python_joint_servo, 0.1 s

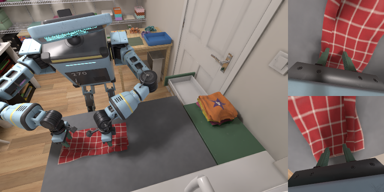R joints 107 35 -94 106 -107 81 -12, 487 -140 800, 8 0 -100, 99 -8 8, 42. L joints 113 25 -101 91 82 -76 -24, 533 99 798, 5 0 -100, -100 5 -5, 42. Torso joints 384. Base. Camera 917 217 1553, -67 15 -73, 22 98 0
right.servo_j([1.866, 0.616, -1.641, 1.857, -1.861, 1.419, -0.216])
right.gripper.move(0.042)
left.servo_j([1.972, 0.432, -1.759, 1.592, 1.424, -1.322, -0.425])
left.gripper.move(0.042)
torso.move(0.384)
base.move(0.000, 0.000, 0.000)

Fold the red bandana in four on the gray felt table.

right.servo_j([1.848, 0.601, -1.644, 1.828, -1.864, 1.408, -0.210])
right.gripper.move(0.039)
left.servo_j([1.955, 0.455, -1.763, 1.586, 1.418, -1.307, -0.442])
left.gripper.move(0.039)
